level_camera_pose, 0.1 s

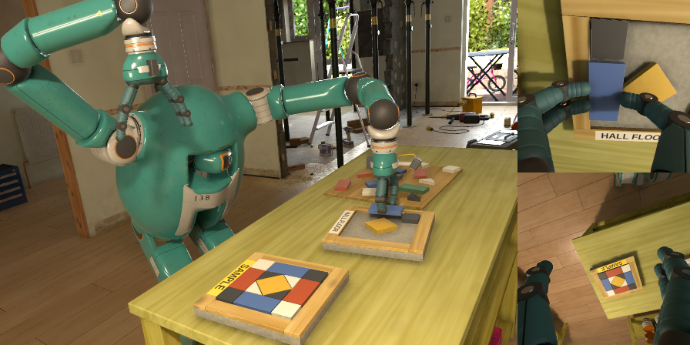R -231 142 895, 0 100 0, 77 0 64, 126, tips 0 -75 146, 12 74 147, -12 74 147. L 271 422 1008, 1 100 -1, -45 0 -89, 31, tips 0 26 130, 12 -22 131, -12 -22 131. Base. Camera 468, -3 28 96, 99 10 0
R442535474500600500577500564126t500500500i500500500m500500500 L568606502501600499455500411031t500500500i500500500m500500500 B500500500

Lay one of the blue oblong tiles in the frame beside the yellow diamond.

L567606502501600499455500411016t500492497i500506498m500506498
